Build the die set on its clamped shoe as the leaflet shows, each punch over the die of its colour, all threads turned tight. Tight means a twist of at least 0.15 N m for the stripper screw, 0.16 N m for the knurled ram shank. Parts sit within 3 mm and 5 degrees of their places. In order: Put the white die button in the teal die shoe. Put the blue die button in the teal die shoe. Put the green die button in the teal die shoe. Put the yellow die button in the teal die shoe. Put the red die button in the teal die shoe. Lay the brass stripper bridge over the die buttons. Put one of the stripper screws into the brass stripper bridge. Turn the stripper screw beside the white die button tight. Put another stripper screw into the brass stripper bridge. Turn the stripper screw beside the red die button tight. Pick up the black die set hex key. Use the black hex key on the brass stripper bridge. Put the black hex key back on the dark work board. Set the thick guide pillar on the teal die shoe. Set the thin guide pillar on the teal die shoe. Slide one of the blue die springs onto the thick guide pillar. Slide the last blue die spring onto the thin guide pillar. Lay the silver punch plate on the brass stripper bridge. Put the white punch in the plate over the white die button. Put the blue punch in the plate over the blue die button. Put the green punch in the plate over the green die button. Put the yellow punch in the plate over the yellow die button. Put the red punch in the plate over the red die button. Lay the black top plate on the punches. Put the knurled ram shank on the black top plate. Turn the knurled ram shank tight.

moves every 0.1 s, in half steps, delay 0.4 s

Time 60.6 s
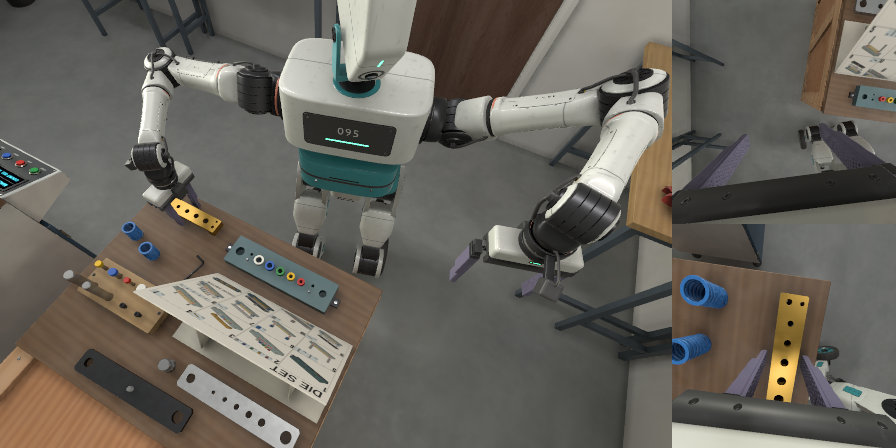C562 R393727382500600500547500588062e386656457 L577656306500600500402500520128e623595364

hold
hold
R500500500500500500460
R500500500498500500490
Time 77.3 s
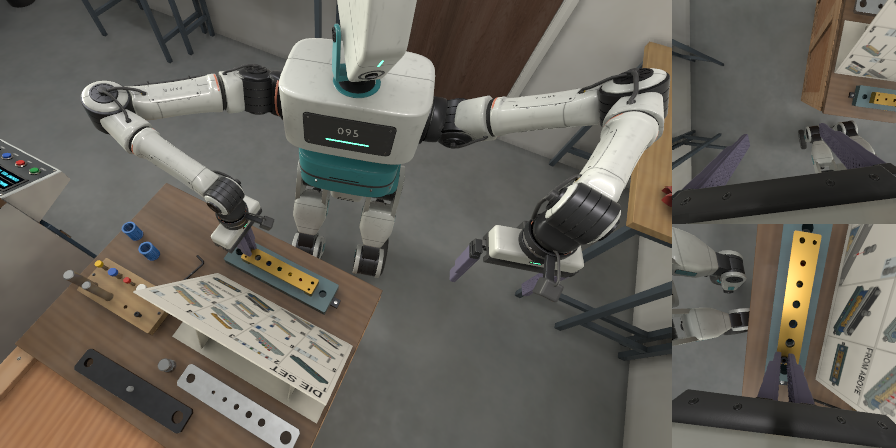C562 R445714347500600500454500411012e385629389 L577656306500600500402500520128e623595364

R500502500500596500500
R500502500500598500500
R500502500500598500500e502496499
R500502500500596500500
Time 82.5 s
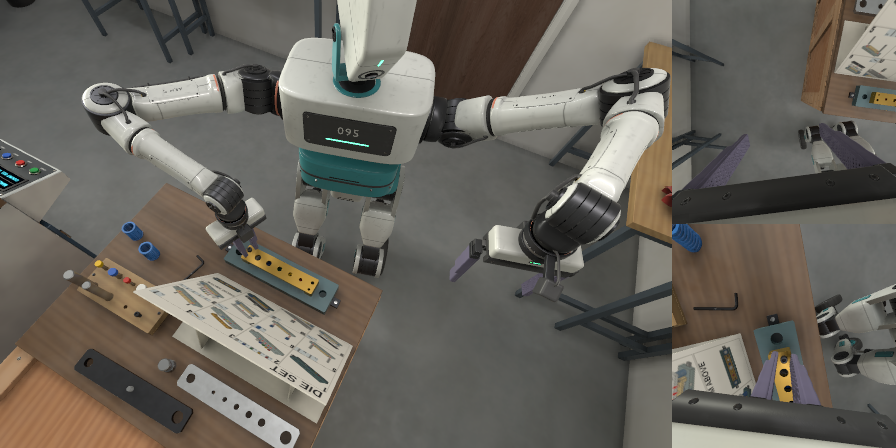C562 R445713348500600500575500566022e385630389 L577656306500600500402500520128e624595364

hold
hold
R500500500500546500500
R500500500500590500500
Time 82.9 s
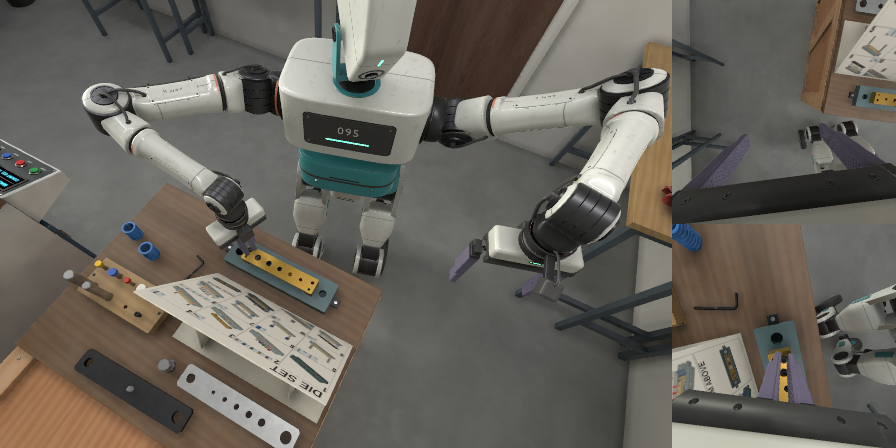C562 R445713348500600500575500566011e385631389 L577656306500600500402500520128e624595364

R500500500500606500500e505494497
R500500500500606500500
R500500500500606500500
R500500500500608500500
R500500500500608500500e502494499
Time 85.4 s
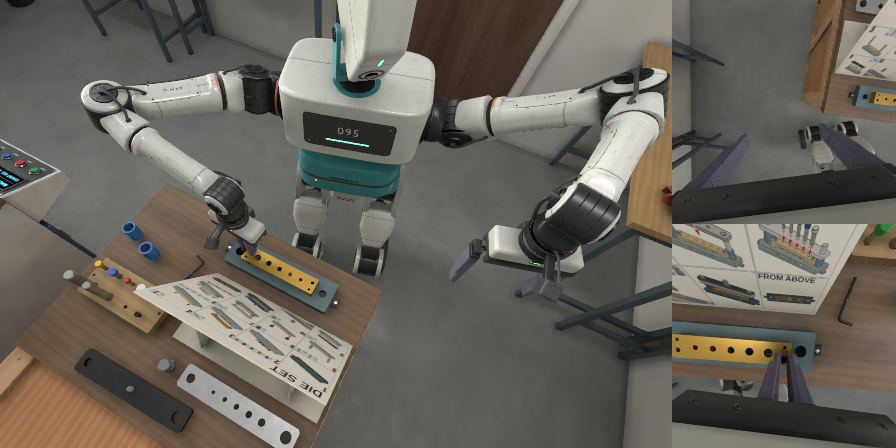C562 R445713347500600500420500560011e385628389 L577656306500600500402500520128e624595364

R500500500500600500510
R500500500500562500500
hold
hold
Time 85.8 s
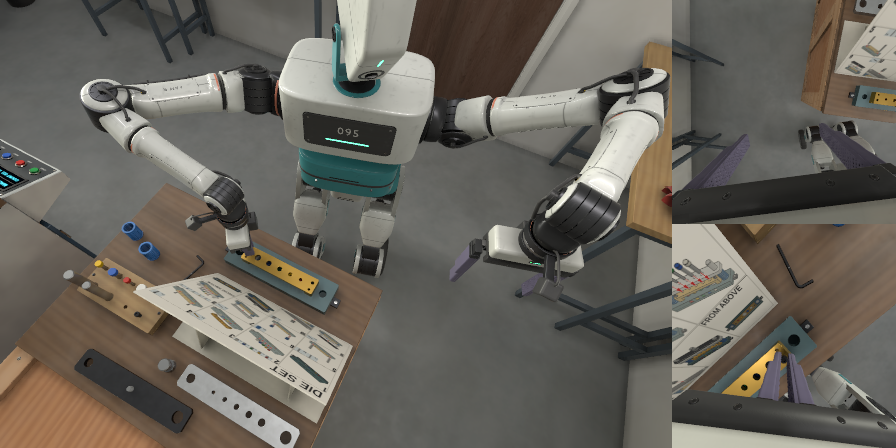C562 R445714348500600500489500599011e385628389 L577656306500600500402500520128e623595364

R500500500500500500500
hold
R500500500500492500500
R500500500500454500500e502496499
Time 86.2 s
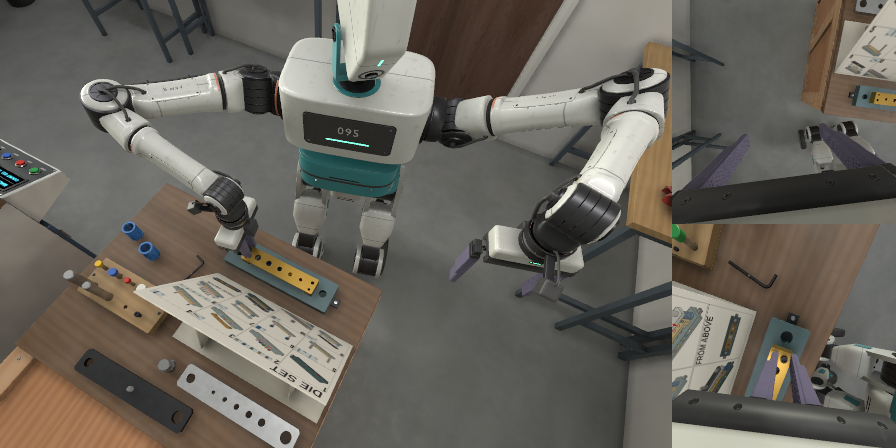C562 R445714347500600500527500596021e385628389 L577656306500600500402500520128e624595364

R500500500500414500500
R500500500500396500500
R500500500500394500500e500500500
R500500500500394500500
R500500500500392500500
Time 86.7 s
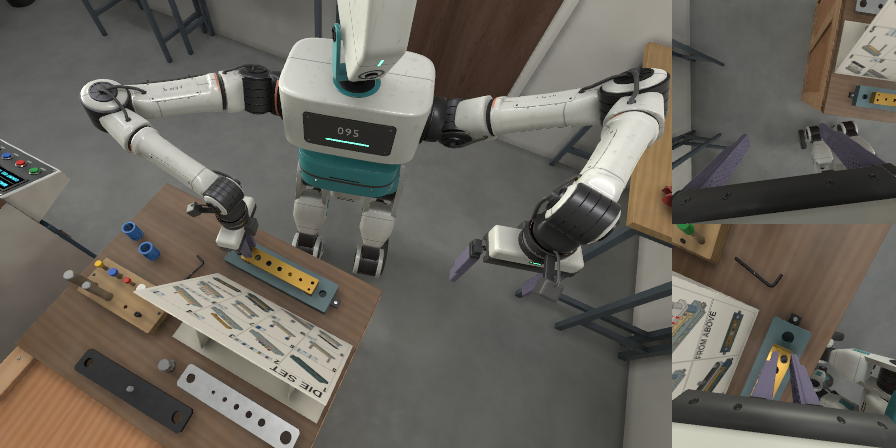C562 R445714348500600500512500599021e385628389 L577656306500600500402500520128e624595364

R500500500500392500500e500500500
R500500500500392500500
R500500500500392500500
R500500500500394500500e500502500
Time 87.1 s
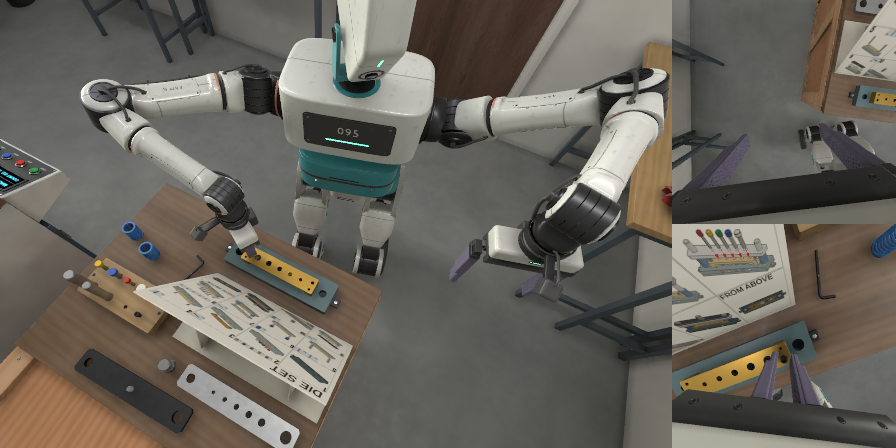C562 R445714347500600500438500578021e385628389 L577656306500600500402500520128e623595364

R500500500500394500500
R500500500500392498500
R500500500500392498500e500502502
R500500500500394500500
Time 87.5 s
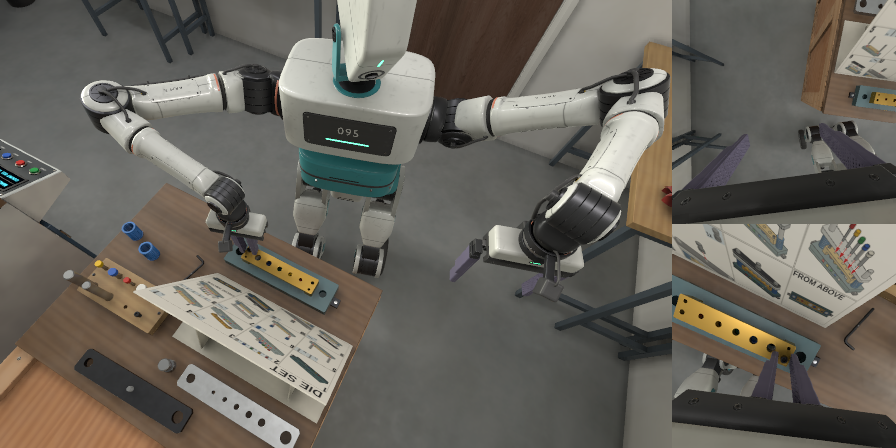C562 R445714348500600500400500508021e385629389 L577656306500600500402500520128e623595364

R500500500500392500500
R500500500500392500500e500498500
R500500500500394500500
R500500500500394500500
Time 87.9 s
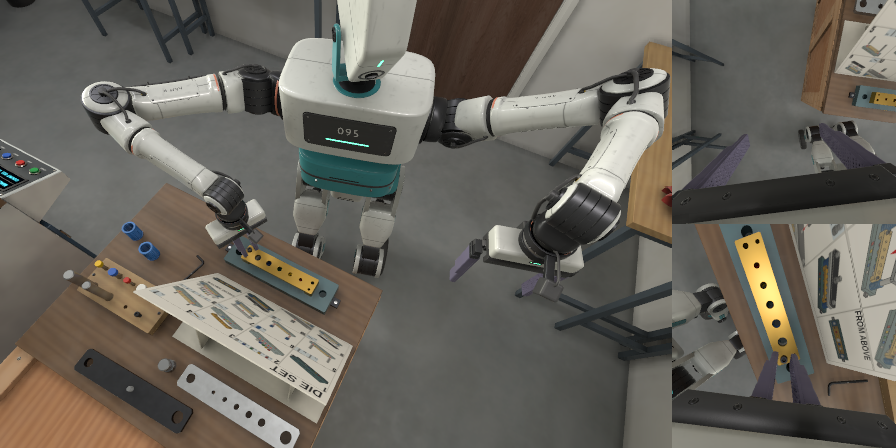C562 R445714347500600500426500433021e385629389 L577656306500600500402500520128e623595364

R500500500500392500500e500502500
R500500500500392500500
R500500500500392500500
R500500500500392500500e500500500
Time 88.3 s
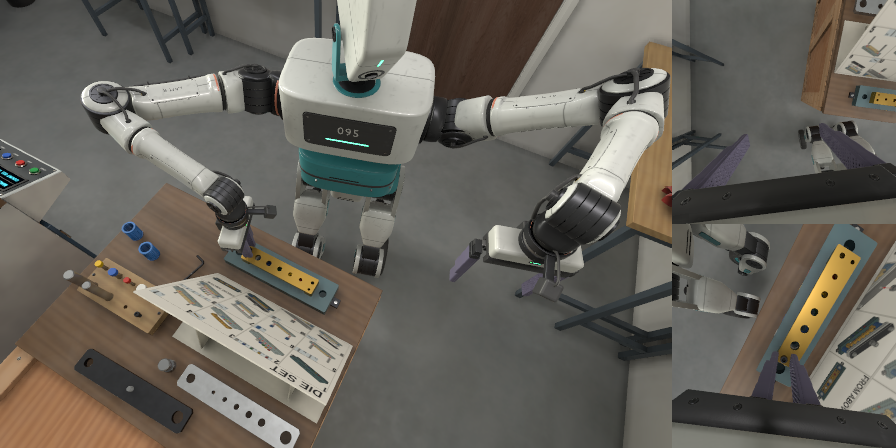C562 R445713348500600500497500400021e385629389 L577656306500600500402500520128e623595364

R500500500500394500500
R500500500500394500500
R500500500500392500500e500500500
R500500500500392500500
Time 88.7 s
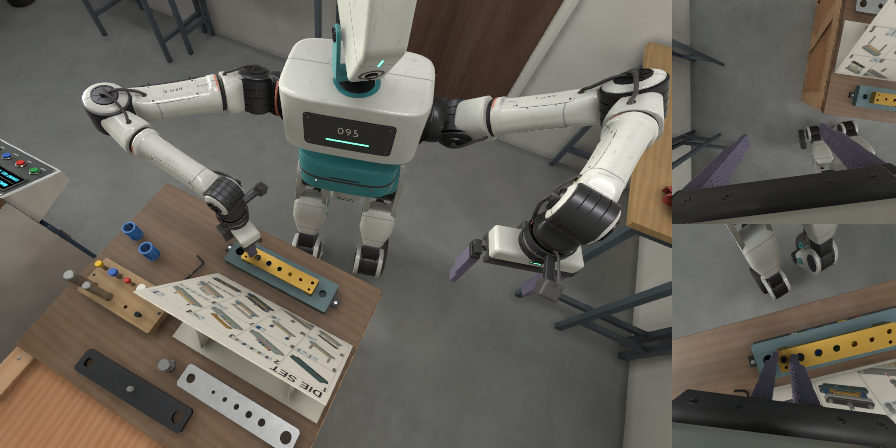C562 R445714348500600500571500430021e385630389 L577656306500600500402500520128e624595364

R500500500500394500500
R500500500500400500500e500498500
R500500500500438500500
R500500500500478500500
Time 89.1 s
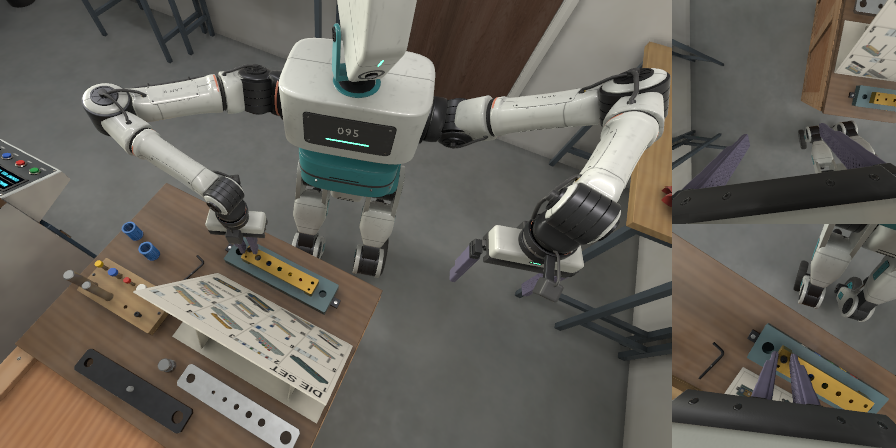C562 R445714348500600500600500503021e385630389 L577656306500600500402500520128e624595364

hold
R500500500500500500478
hold
R500500500
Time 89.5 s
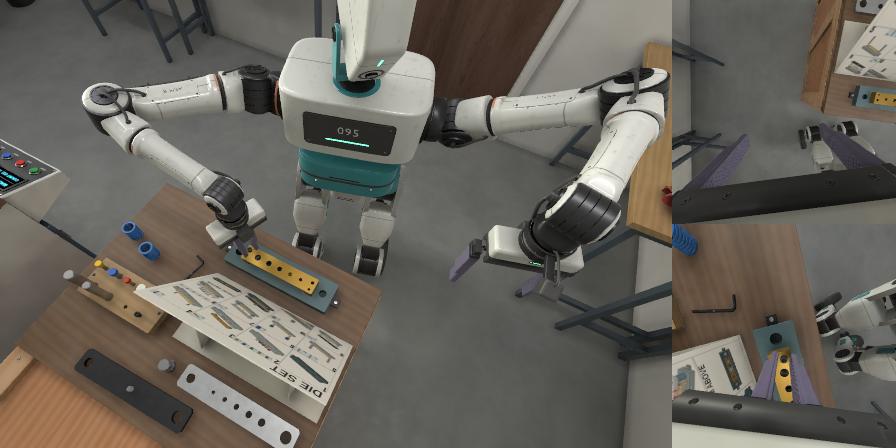C562 R445714348500600500576500565021e385630389 L577656306500600500402500520128e624595364

hold
hold
R500500500
hold
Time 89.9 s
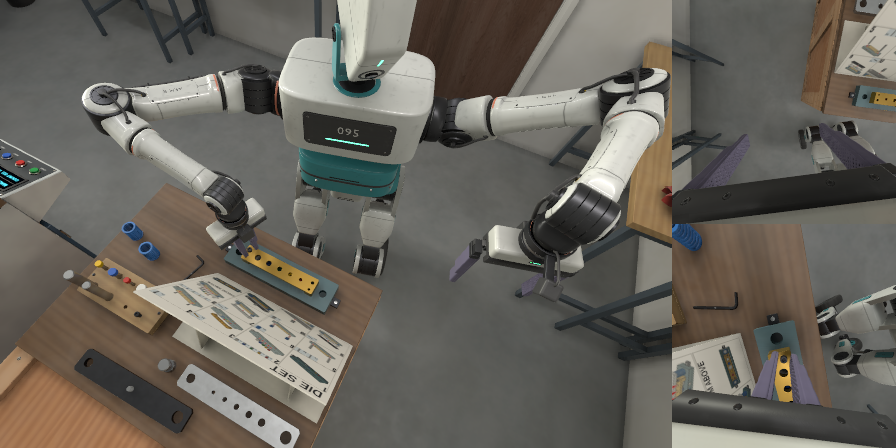C562 R445714348500600500575500566016e385630389 L577656306500600500402500520128e624595364

hold
R500500500500546500500
R500500500500592500500
R500500500500606500500e502496499
R500500500500606500500
R500500500500608500500
R500500500500608500500
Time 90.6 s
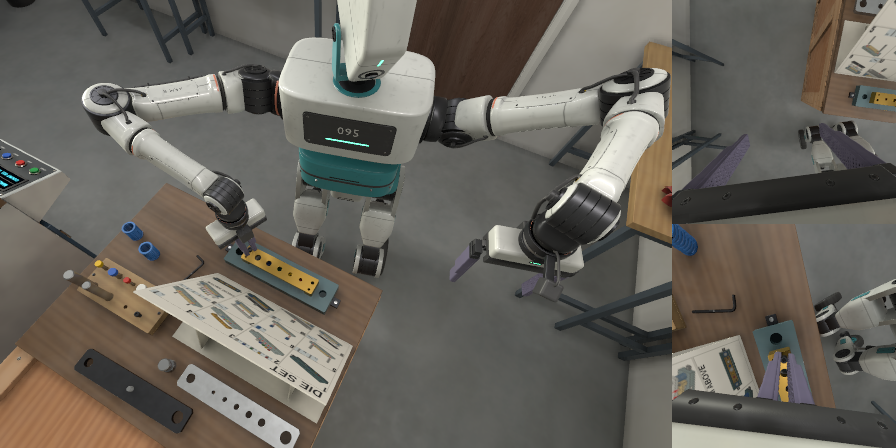C562 R445714348500600500583500555012e385631389 L577656306500600500402500520128e624595364

R500500500500606500500e502494499
R500500500500606500500
R500500500500608500500
R500500500500608500500e502494499
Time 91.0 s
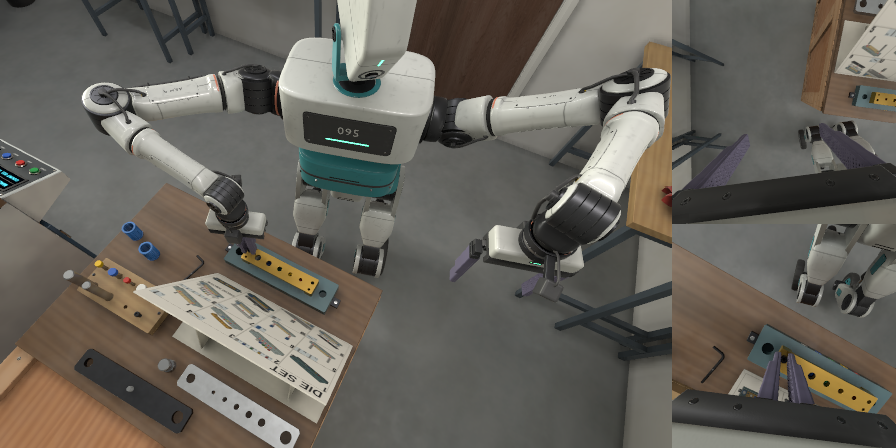C562 R445714348500600500597500477012e385630389 L577656306500600500402500520128e624595364

R500500500500608500500
R500500500500608500500
R500500500500606500500
R500500500500606500500e500496500
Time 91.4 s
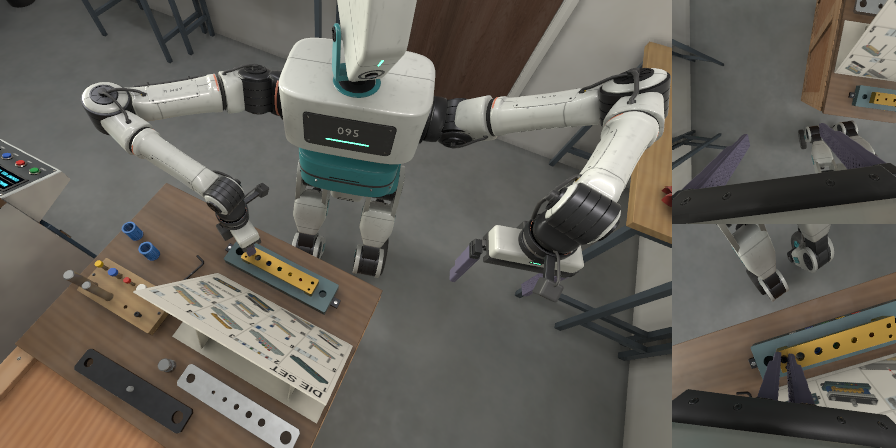C562 R445714348500600500551500414012e385630389 L577656306500600500402500520128e624595364

R500500500500608500500
R500500500500608500500
R500500500500608500500e500496500
R500500500500608500500
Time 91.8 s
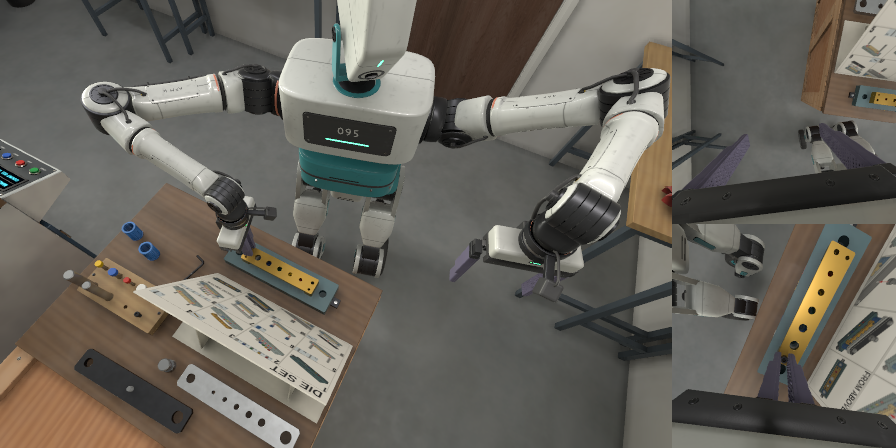C562 R445714347500600500472500404012e385630389 L577656306500600500402500520128e623595364

R500500500500606500500
R500500500500606500500e497496503
R500500500500608500500
R500500500500608500500
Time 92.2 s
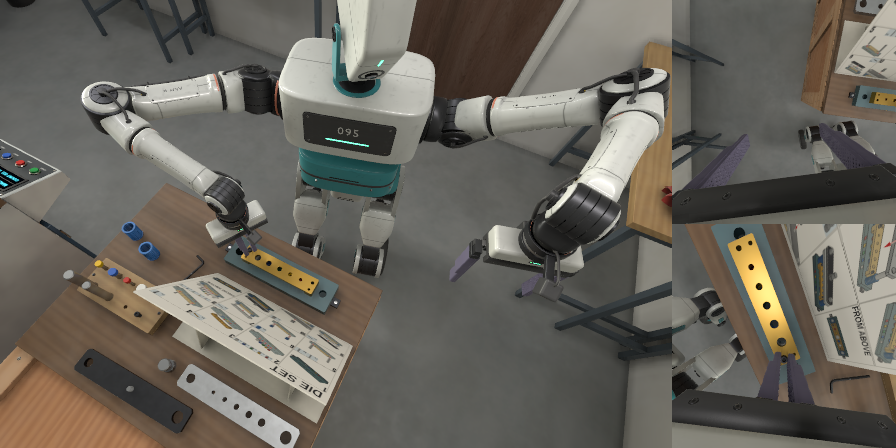C562 R445714347500600500411500455012e385629389 L577656306500600500402500520128e624595364

R500500500500608500500e500496500
R500500500500608500500
R500500500500606500500
R500500500500606500500e502498499
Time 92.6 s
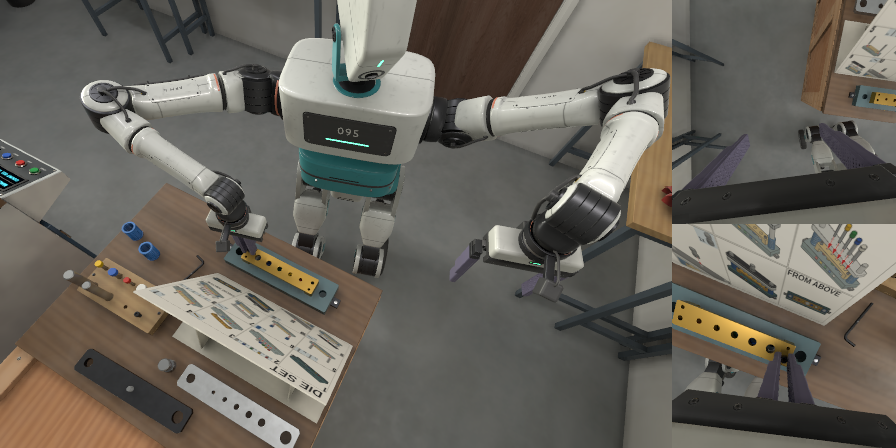C562 R445714347500600500406500534012e385629389 L577656306500600500402500520128e624595364

R500500500500608500500
R500500500500600500510
R500500500500562500500e502496499
R500500500500522500500
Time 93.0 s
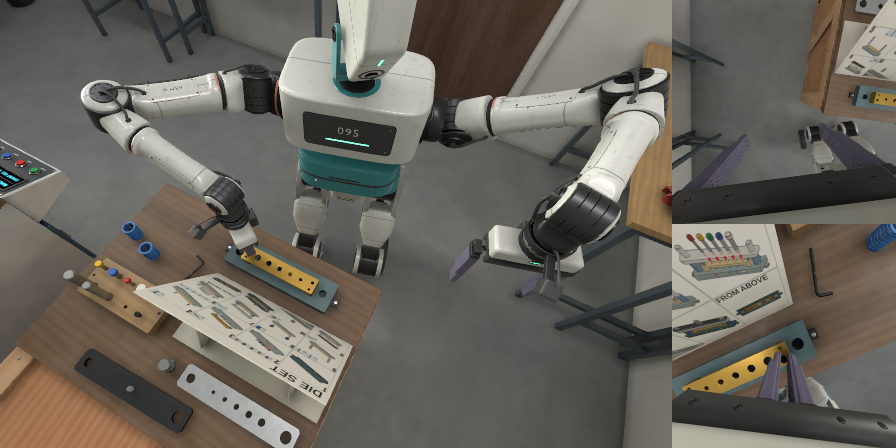C562 R445714348500600500460500592012e385628389 L577656306500600500402500520128e624595364

hold
hold
hold
R500500500500492500500
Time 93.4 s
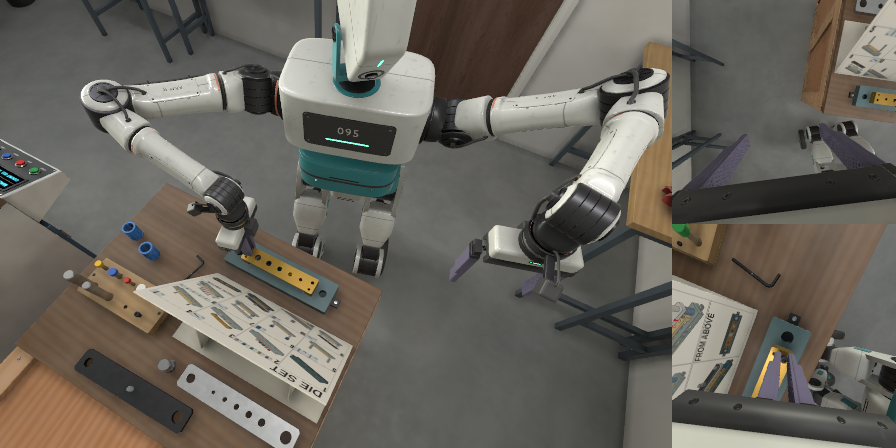C562 R445714348500600500525500597012e385628389 L577656306500600500402500520128e623595364

R500500500500454500500
R500500500500414500500
R500500500500396500500e500498500
R500500500500394500500
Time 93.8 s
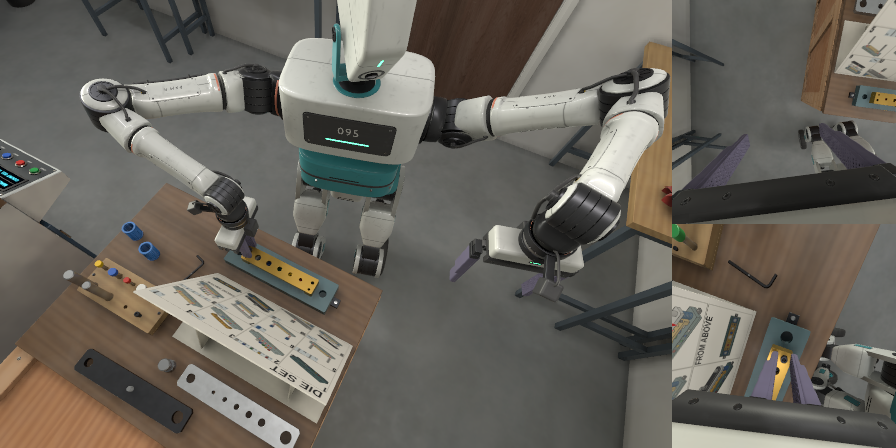C562 R445714347500600500526500597022e385628389 L577656306500600500402500520128e623595364

R500500500500394500500
R500500500500392500500
R500500500500392500500e500498500
R500500500500392500500
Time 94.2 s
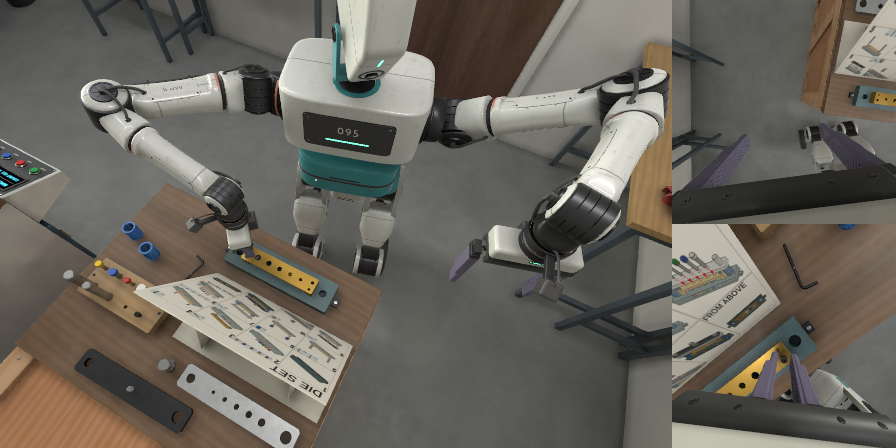C562 R445714348500600500464500593022e385628389 L577656306500600500402500520128e623595364

R500500500500392500500
R500500500500394500500e500502500
R500500500500394500500
R500500500500392500500
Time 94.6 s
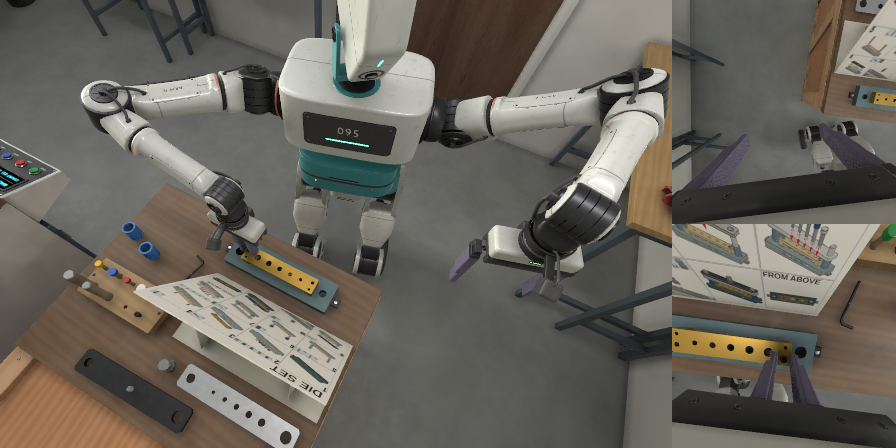C562 R445714347500600500407500538022e385629389 L577656306500600500402500520128e623595364

R500500500500392498500e500500502
R500500500500394498500
R500500500500394500500
R500500500500392500500e500500500
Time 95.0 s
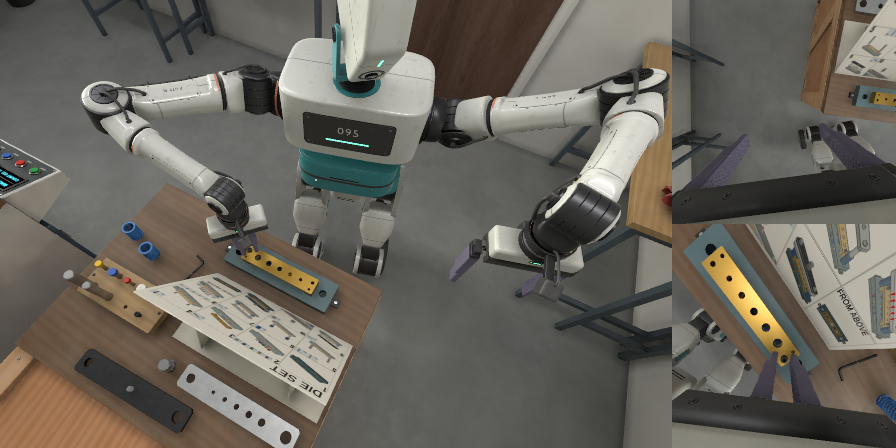C562 R445714348499600500409500459022e385629389 L577656306500600500402500520128e623595364

R500500500500392500500
R500500500500392500500
R500500500500392500500e500498500
R500500500500394500500
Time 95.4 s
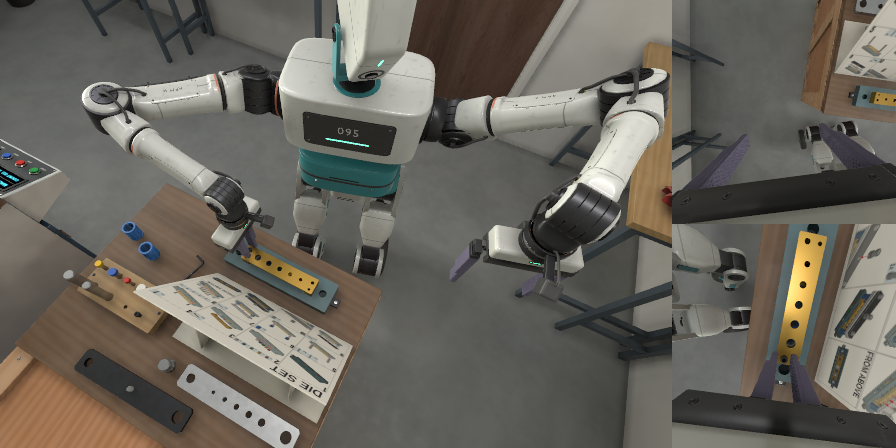C562 R445714348500600500467500405022e385630389 L577656306500600500402500520128e624595364

R500500500500394500500
R500500500500392500500
R500500500500392500500e500496500
R500500500500394500500
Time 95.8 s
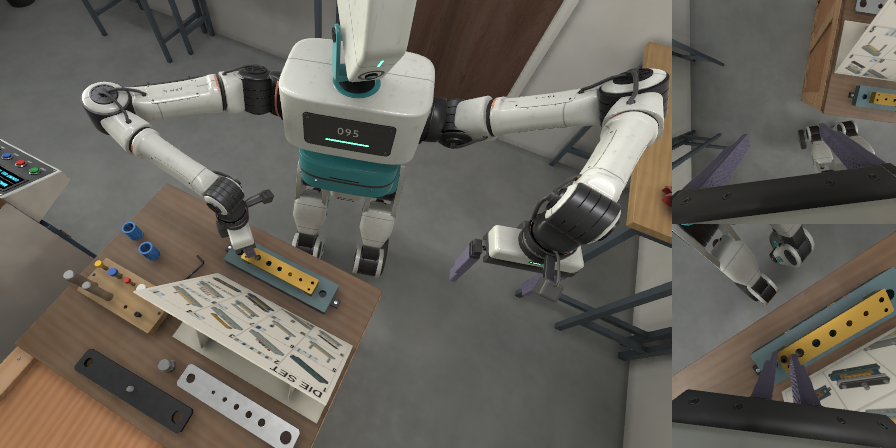C562 R445714347500600500547500412022e385630389 L577656306500600500402500520128e623595364

R500500500500394500500
R498502500500392500500
R498500500500392500500e500500500
R500500500500400500500
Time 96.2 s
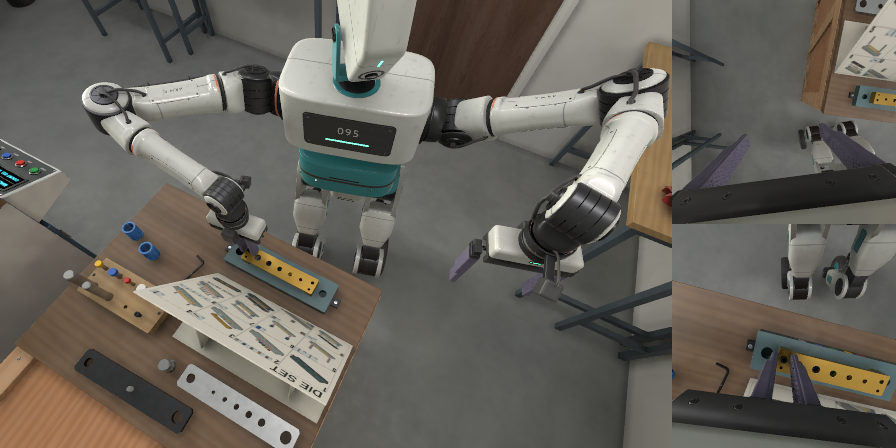C562 R445714348500600500596500473022e385630389 L577656306500600500402500520128e623595364

R502500500500438500500
R500500500
hold
R500500500500500500478
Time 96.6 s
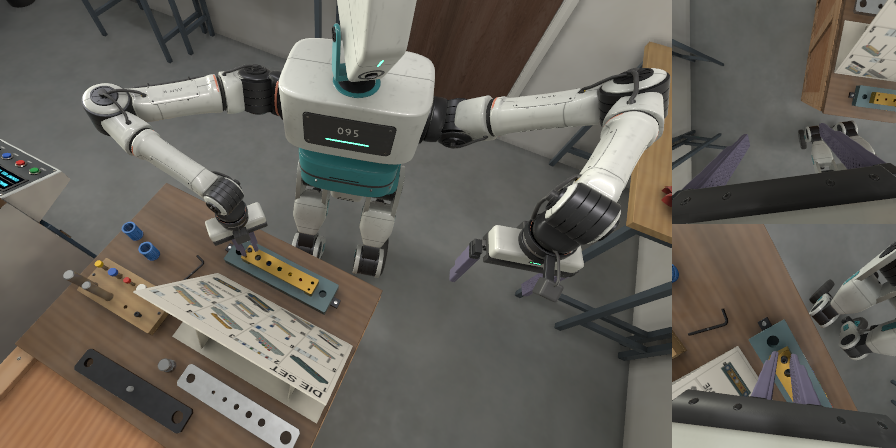C562 R445714348500600500586500551022e384631389 L577656306500600500402500520128e624595364

hold
hold
hold
hold
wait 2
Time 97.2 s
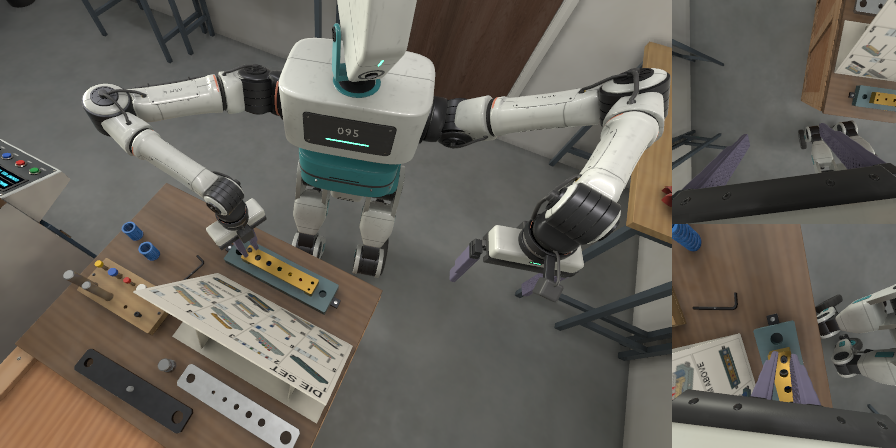C562 R445714348500600500575500566022e385631389 L577656306500600500402500520128e624595364

hold
R500500500500544500500
R500500500500590500500e500494502
R500500500500606500500
R500500500500608502500
R500500500500608502500
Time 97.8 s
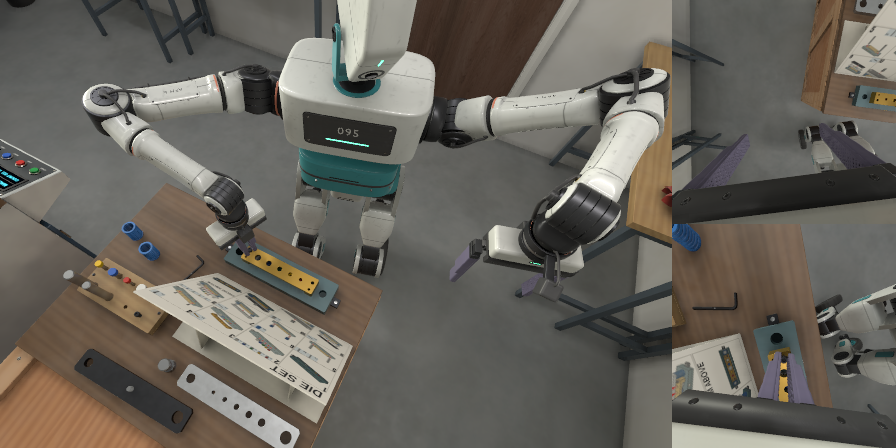C562 R445714348500600500575500566011e385631389 L577656306500600500402500520128e624595364

R500500500500606500500e502494499
R500500500500606500500
R500500500500608500500
R500500500500608500500
